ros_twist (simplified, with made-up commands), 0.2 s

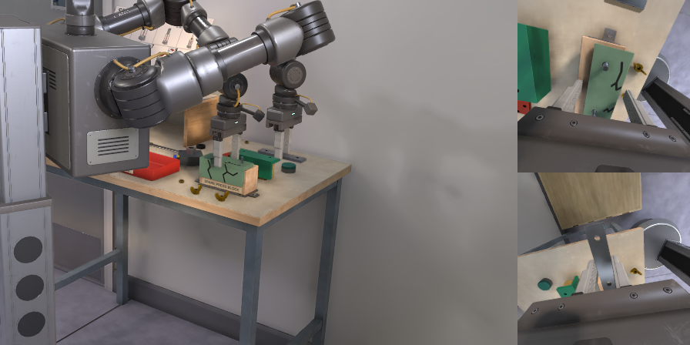R 541 -130 140, 0 -1 -100, -92 -39 0, 27. L 469 17 89, 0 0 -100, -92 -39 0, 75. Base. Camera -547 -1455 649, 58 75 -32, 80 -59 7

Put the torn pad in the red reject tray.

right_twist: {linear: {x: 0.000, y: 0.000, z: 0.000}, angular: {x: 0.00, y: 0.00, z: 0.00}}
right_gripper: {position: 0.000}
left_twist: {linear: {x: 0.000, y: 0.000, z: 0.000}, angular: {x: 0.00, y: 0.00, z: 0.00}}
left_gripper: {position: 0.035}
cmd_vel: {linear: {x: 0.000, y: 0.000}, angular: {z: 0.00}}
